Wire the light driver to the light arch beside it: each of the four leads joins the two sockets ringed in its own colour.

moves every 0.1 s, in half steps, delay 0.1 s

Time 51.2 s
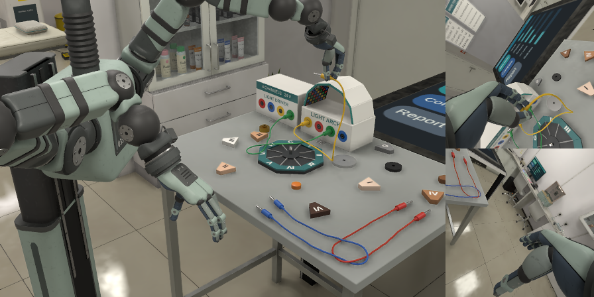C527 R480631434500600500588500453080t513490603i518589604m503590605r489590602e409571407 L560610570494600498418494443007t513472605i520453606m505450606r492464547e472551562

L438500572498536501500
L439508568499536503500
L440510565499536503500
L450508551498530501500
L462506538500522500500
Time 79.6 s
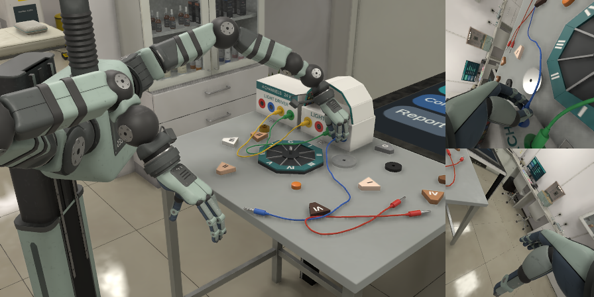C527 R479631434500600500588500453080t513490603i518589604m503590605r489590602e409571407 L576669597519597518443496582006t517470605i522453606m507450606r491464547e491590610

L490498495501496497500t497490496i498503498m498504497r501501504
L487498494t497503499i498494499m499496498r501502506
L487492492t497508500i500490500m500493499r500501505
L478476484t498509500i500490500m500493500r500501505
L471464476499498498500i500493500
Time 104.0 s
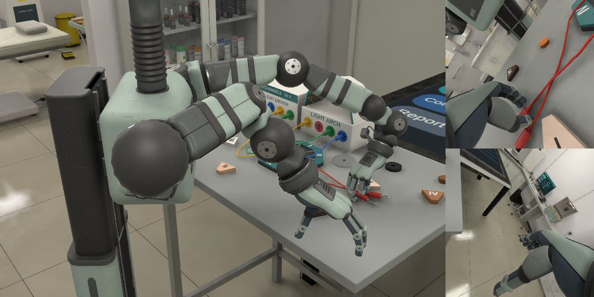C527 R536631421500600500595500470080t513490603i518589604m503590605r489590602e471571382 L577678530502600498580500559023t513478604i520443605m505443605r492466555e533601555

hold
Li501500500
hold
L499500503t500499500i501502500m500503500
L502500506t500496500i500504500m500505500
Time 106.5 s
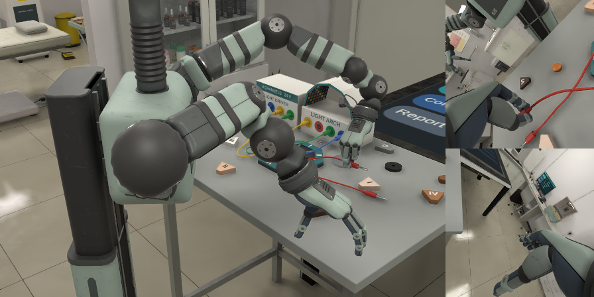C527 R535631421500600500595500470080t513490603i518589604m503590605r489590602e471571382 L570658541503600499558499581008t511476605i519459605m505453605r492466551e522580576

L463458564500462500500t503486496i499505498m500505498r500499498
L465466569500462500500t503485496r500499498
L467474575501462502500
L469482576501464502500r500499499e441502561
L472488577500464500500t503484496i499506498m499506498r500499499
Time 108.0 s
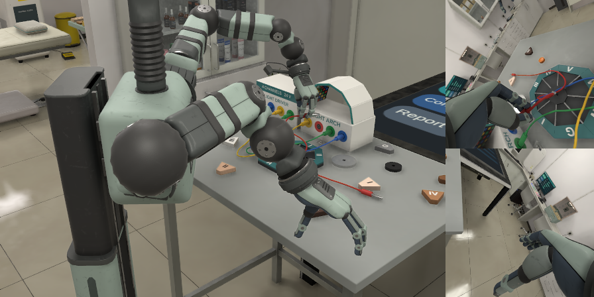C527 R535631422500600500595500470080t513490603i518589604m503590605r489590602e471571382 L549651600502600503458498591007t511476605i521459605m505453605r492464547e475584618

L510564535500476500500
L512560523500486500500
L511546513
L506530504
L502512499
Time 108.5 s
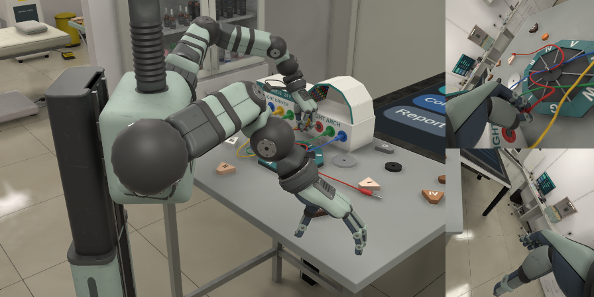C527 R536631422500600500595500470080t513490603i518589604m503590605r489590602e471571382 L552667610500600503441498581007t511476605i521459605m505453605r492464547e476592621

L500502500
hold
hold
hold
L501498496503490497500
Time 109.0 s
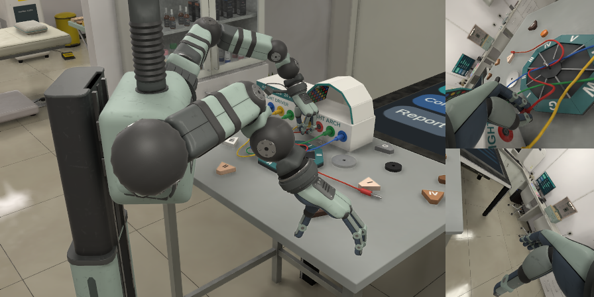C527 R536631422500600500595500470080t513490603i518589604m503590605r489590602e471571382 L553669610501600503441498581007t511476605i521459605m505453605r492464547e477592621

L502498493508478493500
L504496492508472491500
L505496496508474491500e472538512
L506498500506484494500
L508498504
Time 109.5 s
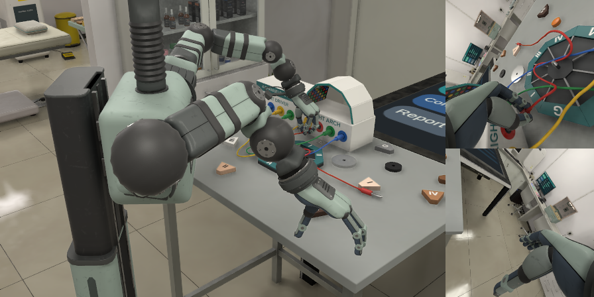C527 R535631422500600500595500470080t513490603i518589604m503590605r489590602e471571382 L554668609505599509428498569007t511476605i521459605m505453605r492464547e471598623

L508498504e506498500
L506498504500500500500e506500500
L504500507e511490496
L506498506
L503498503
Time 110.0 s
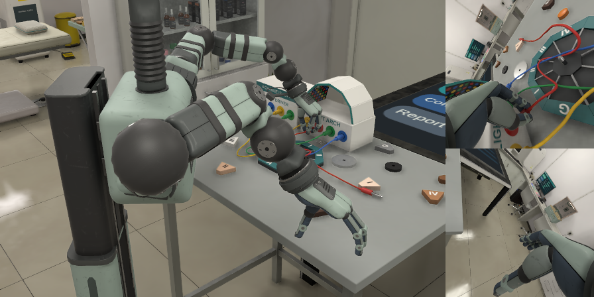C527 R536631422500600500595500470080t513490603i518589604m503590605r489590602e471571382 L557669611506599510426498567007t511476605i521459605m505453606r492464547e472599623

hold
hold
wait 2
L498498501
hold
hold
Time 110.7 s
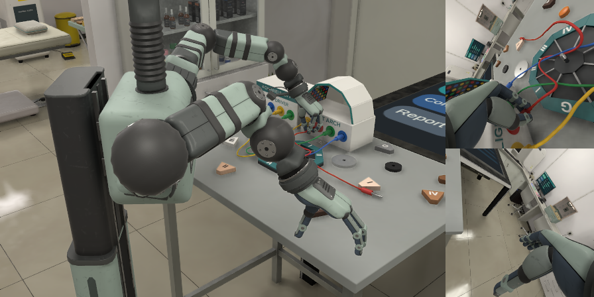C527 R536631422500600500595500470080t513490603i518589604m503590605r489590602e471571382 L557669612506599510426498567007t511476605i521459605m505453606r492464547e473597623

Lt503483495i497507497m500507497
L501498502500498500500t504476492i496510496m500511495
L504498507t504473490i495511495m500512494
L507498508501500497500t504472490
L508498510502502495500m498513494
L508498512504502492500t503472489
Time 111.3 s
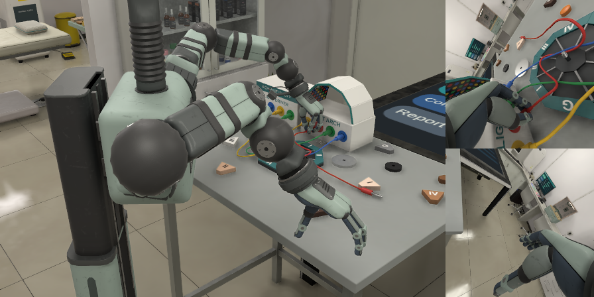C527 R535631421500600500595500470080t513490603i518589604m503590605r489590602e471571382 L558669613506599510426498567006t512475605i523460605m508453605r492464547e474597622

L508500512508504491500
L508500512509504489500
L509500514509504489500
L512500517509504489500
L515500518510504486500
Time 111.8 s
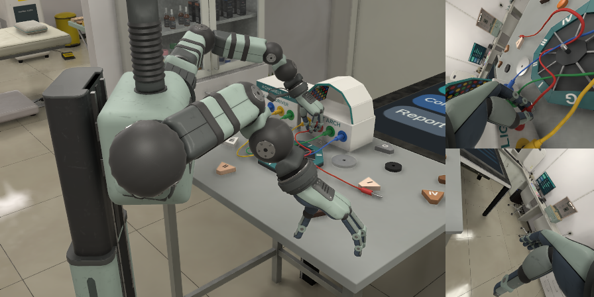C527 R535631421500600500595500470080t513490603i518589604m503590605r489590602e471571382 L560669614514598515428500569006t514474605i523458605m508453606r492464547e473599623

L517500519510504486500
L515500518508504491500
L512498515504502494500
hold
L509500514
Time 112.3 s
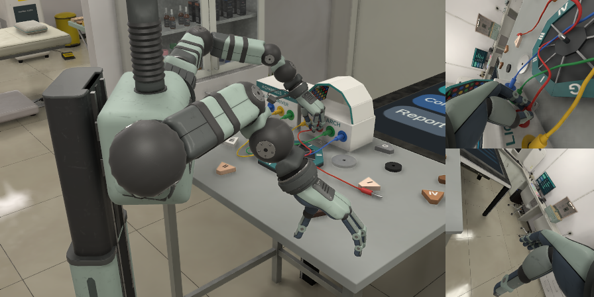C527 R535631421500600500595500470080t513490603i518589604m503590605r489590602e471571382 L562668616521596520431501572006t515474605i524457606m508452606r492464547e472600623

hold
Lt500475491
L502500506t500488497i496506498m498506498
L494500494t500501500i500499500m500499500e478536510
L490500489
L486498490
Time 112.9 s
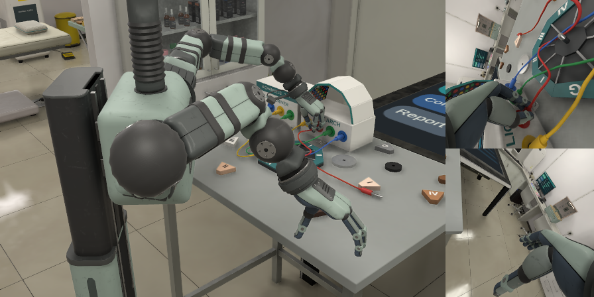C527 R536631421500600500595500470080t513490603i518589604m503590605r489590602e471571382 L562668615523595520430501572008t514475606i523457606m507452607r492464547e470603624

L483482482t501499500i501498501m500499500
L480464473t501501499i501496501m500498499
L488462460500512500500t500504500i501492501m500494500r500501501
L502474444497526503500t499506499i499488500m499493499r500501504e524446496
L514484436496536506500t498506500i498485500m498493500r500502505e543420489
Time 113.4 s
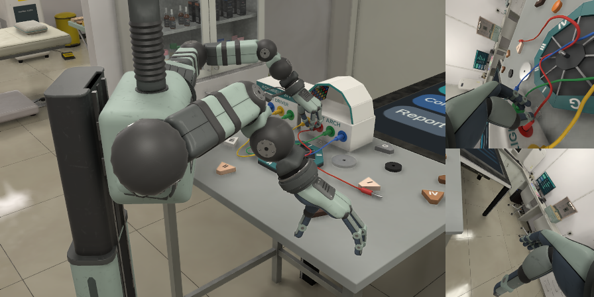C527 R535631422500600500595500470080t513490603i518589604m503590605r489590602e471571382 L559663609524595520433501574012t515477605i524455606m508449606r492464547e467610625

L519492432496538508500t498503499i498491499m498496499r500502505
L521492433498538505500t499500500i498496500r500501505
L521492433498538505500t499498500
L521494433496538506500t500497500i499500500
L523494433498538507500
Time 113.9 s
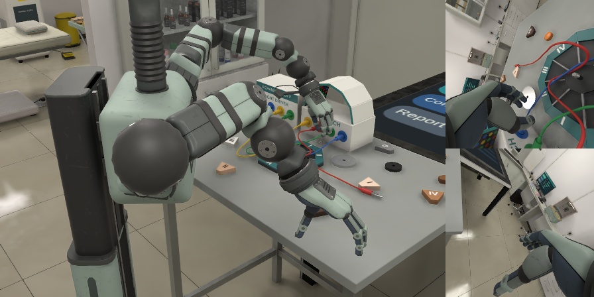C527 R536631422500600500595500470080t513490603i518589604m503590605r489590602e471571382 L564661592523597509462500592026t513481605i521443606m506443605r492467554e481591619

L523496433498538507500
L523496433498538507500
L521498433500538506500
L521500433500536506500
L523502433500536506500
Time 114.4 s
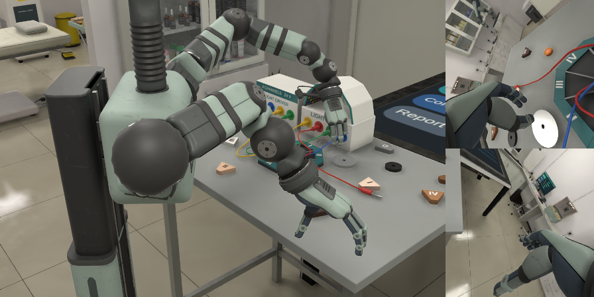C527 R536631422500600500595500470080t513490603i518589604m503590605r489590602e471571382 L570660573517598501496500600023t513479605i520443606m506443605r492466555e500584607

L524502435502538506500
L523502433502538506500
L523504433502538506500
L521506433503536508500
L521506433503536508500
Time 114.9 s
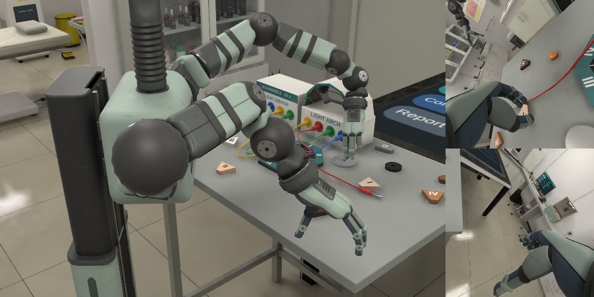C527 R536631421500600500595500470080t513490603i518589604m503590605r489590602e471571382 L577662555511599497531500595023t513479605i520443606m506443605r492466555e518584589

L521506433504538505500
L522506435504538505500
L518504443504532505500
L512502456503524503500
L506500475503514501500
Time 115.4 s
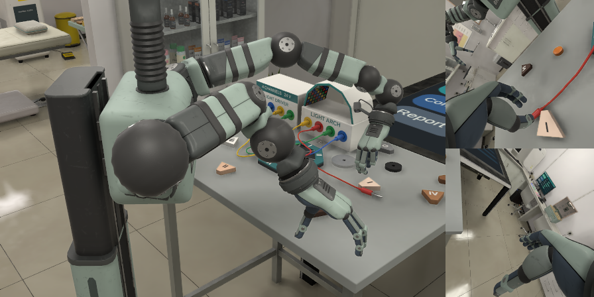C527 R536631421500600500595500470080t513490603i518589604m503590605r489590602e471571382 L583664538503600498561499579023t513479605i520443606m506443605r492466555e530593565

L501500491500506500500
hold
hold
hold
hold
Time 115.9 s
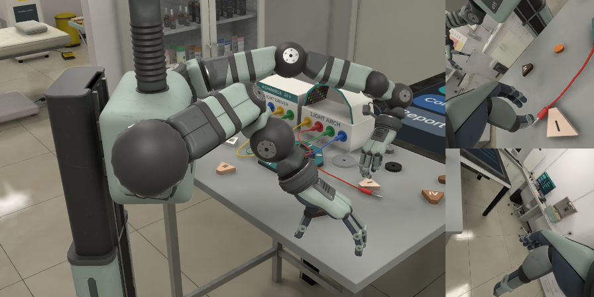C527 R536631421500600500595500470080t513490603i518589604m503590605r489590602e471571382 L584664534503600499566499575023t513479605i520443606m506443605r492466555e532596560

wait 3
L497498503
hold
hold
L497512499
L497526499
L499536496
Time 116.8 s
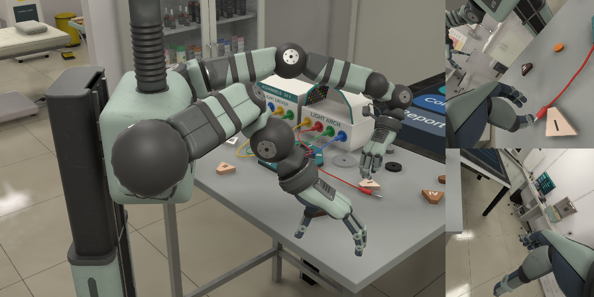C527 R535631421500600500595500470080t513490603i518589604m503590605r489590602e471571382 L584666534503600499566499575023t513479605i520443606m506443605r492466555e532597560

L501538496
L499536496
L497532499498502501500
L496526499
L494522500
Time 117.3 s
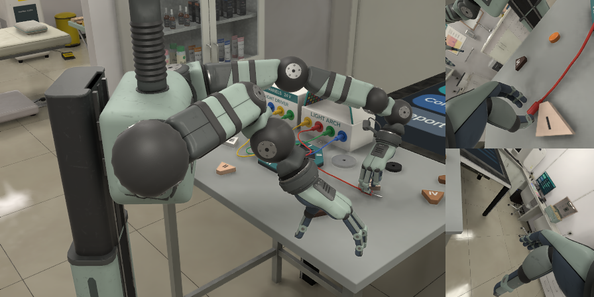C527 R536631421500600500595500470080t513490603i518589604m503590605r489590602e471571382 L585675533502600498567500575023t513479605i520443606m506443605r492466555e533605558

L490510495500504500500
L486502490500508500500
L483498487500512500500
L482498485499514498500
L481498483499512498500
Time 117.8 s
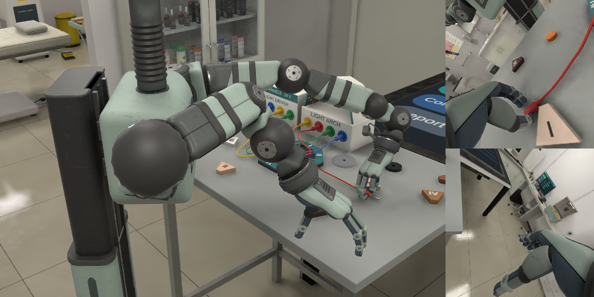C527 R536631421500600500595500470080t513490603i518589604m503590605r489590602e471571382 L583678531502600498571500570023t513479605i520443606m506443605r492466555e533606556

L483498489500510500500
L486500503
L488500515500502500500
L488500521
L488500521
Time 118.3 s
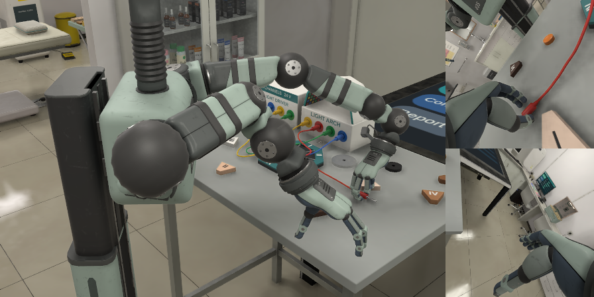C527 R536631421500600500595500470080t513490603i518589604m503590605r489590602e471571382 L580678530502600498576500565023t513479605i520443606m506443605r492466555e533602557

L489502517
L491502510
L495502504
L497502503
hold
Li499500500
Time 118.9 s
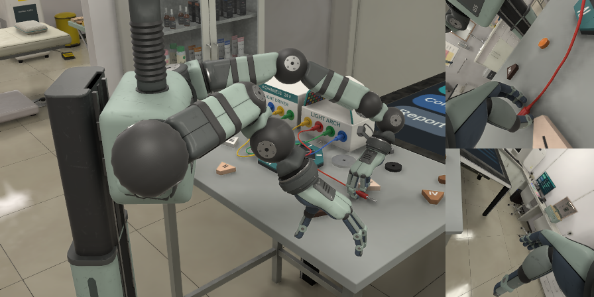C527 R536631421500600500595500470080t513490603i518589604m503590605r489590602e471571382 L578678533502600497576500565023t513479605i520443606m506443605r492466555e532600560

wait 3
Li500501499
hold
Le501510504
hold
Lt499500500i500499501e502518506
Le501528504
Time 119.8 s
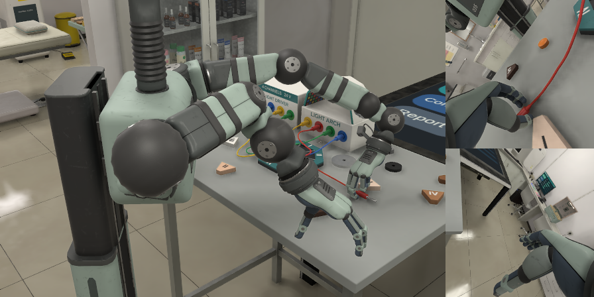C527 R536631421500600500595500470080t513490603i518589604m503590605r489590602e471571382 L578678533502600498576500565022t513478604i520444605m506443605r492466555e532601560

Le504532505
Le501538502
L496500501e503540501
Li501499500e502542499
Lt500497500i501503500m500503500e499542498
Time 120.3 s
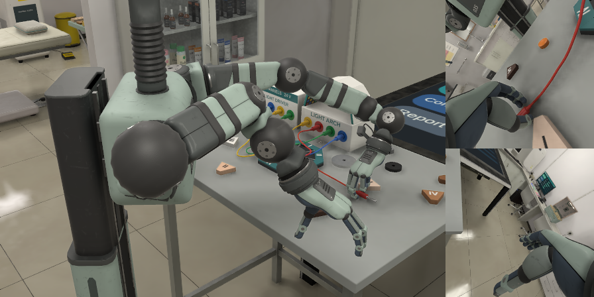C527 R536631421500600500595500470080t513490603i518589604m503590605r489590602e470571382 L578678533502600498576500565023t512478604i519443605m506443605r492466555e533608561

L495502504t500495500i500505500m500505500
Li500505500
Lt500496500i500506500m500505500
Lt500496500i500506500m500505500
Lt500496500i500506500m500505500
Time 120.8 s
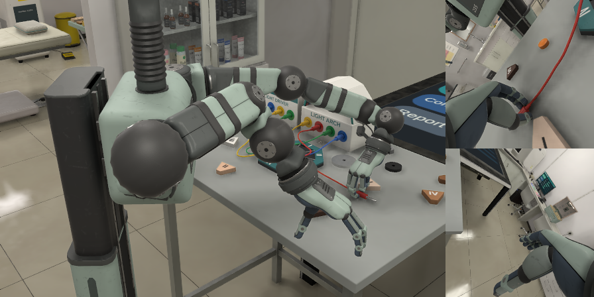C527 R535631421500600500595500470080t513490603i518589604m503590605r489590602e471571382 L578678533502600498576500565013t513474604i520447606m506448605r492466555e533612561

Lt500501500i500507500m499500500
Lt500501500i500507500
Lt500497499i499503499m500502499
Lt501490498i499503498m500505499
Lt502486496i498504497m500507498r500500498
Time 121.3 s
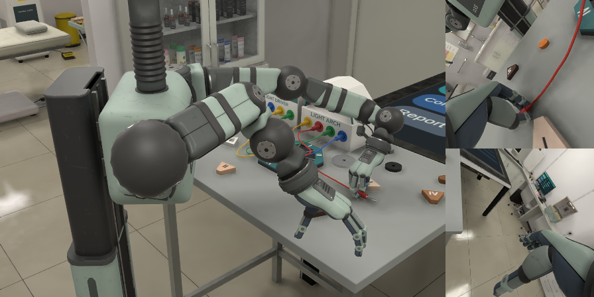C527 R535631421500600500595500470080t513490603i518589604m503590605r489590602e471571382 L578678533502600498576500565010t512474605i521454607m505449605r492466555e533612561

Lt502485495
L496496501i499504497r500500497
L496480501t501487496
L494458506500498500500i499507498m499507497r500500498
L484438516502490499500
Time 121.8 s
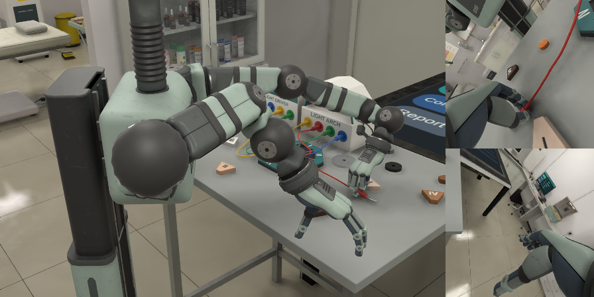C527 R536631421500600500595500470080t513490603i518589604m503590605r489590602e471571382 L578677533502600498576500565007t513471604i520453606m505450606r492466552e532611562

L472422524501482497500t501489497r500500498
L465410533501476497500t501488496i498507497m500507497r500500498
L459408540500474500500
L457408542500474500500t501487496r500499498
L455412547502472499500
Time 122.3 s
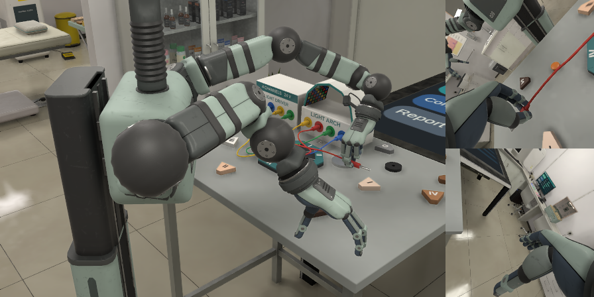C527 R535631421500600500595500470080t513490603i518589604m503590605r489590602e471571382 L571656540504600499564498577007t513472605i520453606m505450606r492466550e527585568

L452418557502472499500
L451428566502472499500
L450442575502474499500r500499499
L448454583502474499500
L447468590500472500500
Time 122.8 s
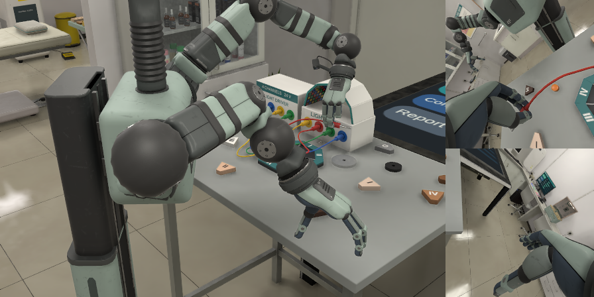C527 R535631421500600500595500470080t513490603i518589604m503590605r489590602e471571382 L559636556505600502542496591007t513472605i520453606m505450606r492465548e512562573

L448478594503472501500
L449488598503472501500
L451496597503474501500
L451502597503474501500
L454504598504472499500
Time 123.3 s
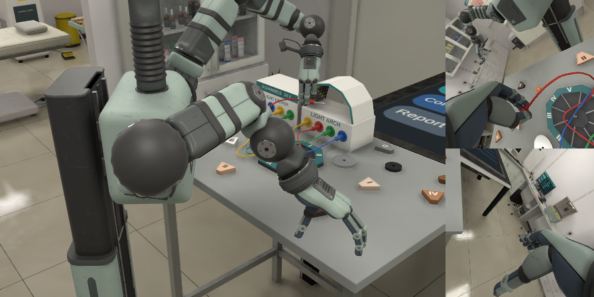C527 R535631421500600500595500470080t513490603i518589604m503590605r489590602e471571382 L546631581504600504517495598007t513472605i520453606m505450606r492465547e499554581

L454508598504472499500
L455510596503474501500
L455514598503472501500
L458520599503472501500
L460522598503472501500
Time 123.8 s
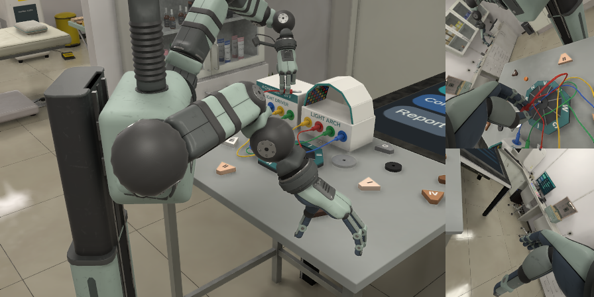C527 R536631421500600500595500470080t513490603i518589604m503590605r489590602e471571382 L534634608502600507491494599007t513472605i520453606m505450606r492465547e490556593

L459524597503472501500
L461528596504474501500
L463530595504474501500
L462532593503472501500
L462534591503472501500
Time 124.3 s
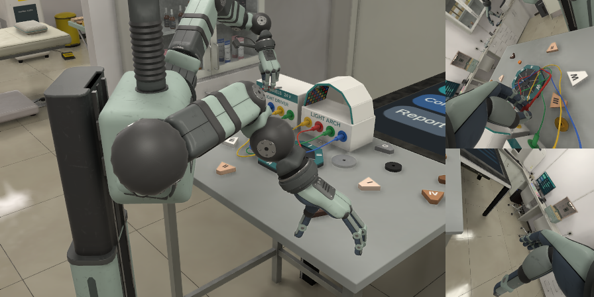C527 R536631422500600500595500470080t513490603i518589604m503590605r489590602e471571382 L523641634499600509466491594007t513472605i520453606m505450606r492465547e480567608

L461538590503474501500
L462540581503474501500
L465544569503476501500
L470548555504482501500
L477552538
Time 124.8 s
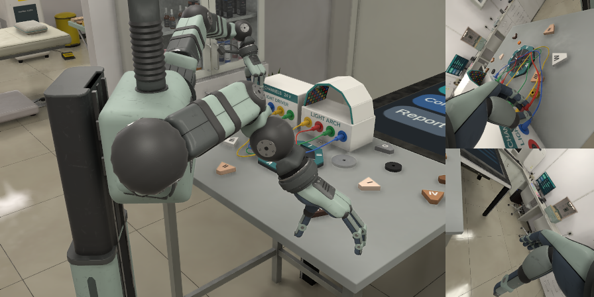C527 R535631422500600500595500470080t513490603i518589604m503590605r489590602e471571382 L513652657496599509445490583007t513472605i520453606m505450606r492465547e471585620

L483552523502498499500
L491548511
L498540505
L501530502
L500518500
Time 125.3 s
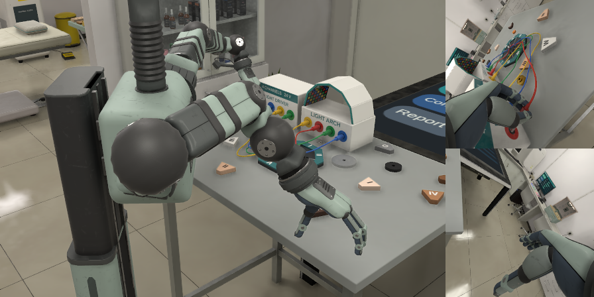C527 R536631422500600500595500470080t513490603i518589604m503590605r489590602e471571382 L510666664495599510441489580007t513472605i520453606m505450606r492465547e470596623

L499508498
L499502498
hold
hold
hold
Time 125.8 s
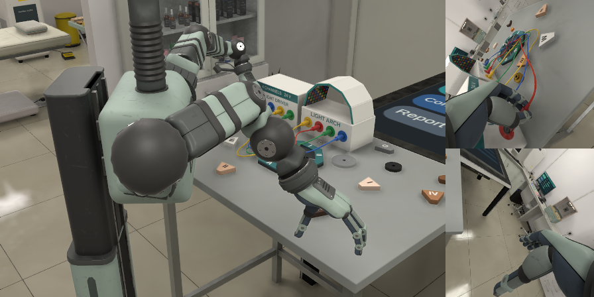C527 R536631422500600500595500470080t513490603i518589604m503590605r489590602e471571382 L511669664495599511441489580007t513472605i520453606m505450606r492465547e470598623

hold
L499498496
L498496494
L498496494
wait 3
L499498498503504497500
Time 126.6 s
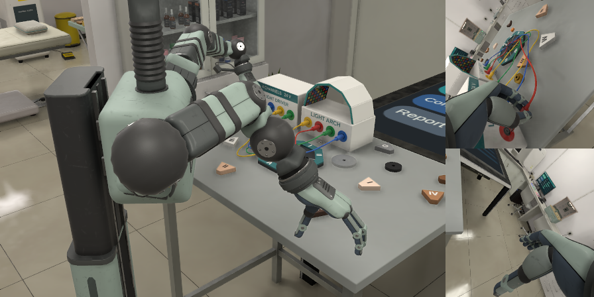C527 R536631422500600500595500470080t513490603i518589604m503590605r489590602e471571382 L511669664496599511441489580007t513472605i520453606m505450606r492465547e471598623

L503498497508512491500
L506498498509512489500
L506498500506508492500
L505498502
L506498504
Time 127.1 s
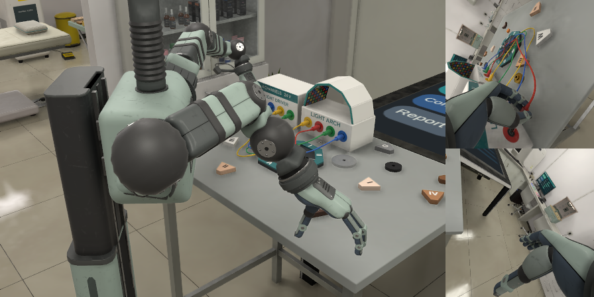C527 R536631422500600500595500470080t513490603i518589604m503590605r489590602e471571382 L512669664503599516446488584007t513472605i520453606m505450606r492465547e471597623

L506498504
L506498504
hold
L500498500
hold
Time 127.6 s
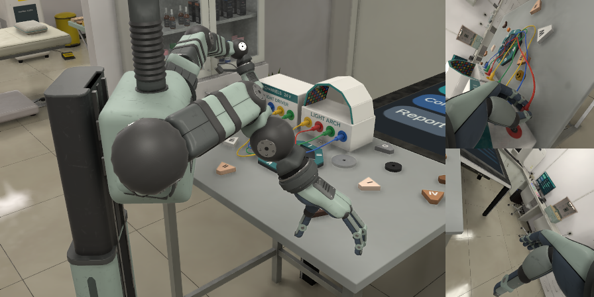C527 R536631422500600500595500470080t513490603i518589604m503590605r489590602e471571382 L514669666503599515447488584007t513472605i520453606m505451606r492465547e471599623

hold
hold
L500498500t501481493i498510496m500510495
L503498503t502477490i498512495m499512494r500499500
L506496506501500497500
L507496508503500497500t502477490i497512495
